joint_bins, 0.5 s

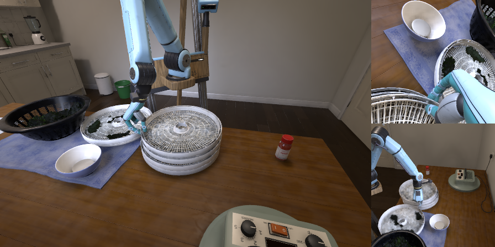R joints 69 29 28 129 120 -36 -51, 523 -400 91, 18 28 -94, -48 -81 -33, 5, tips 13 36 123, 18 56 124, 8 58 123, -10 43 56, -22 42 51. Torso joints 584. Camera 1125 -535 500, -73 42 -54, 51 86 -2

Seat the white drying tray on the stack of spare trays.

127 128 129 126 130 125 127 0 128 128 128 128 128 128 128 128 128 128 128 128 128 128 128 128
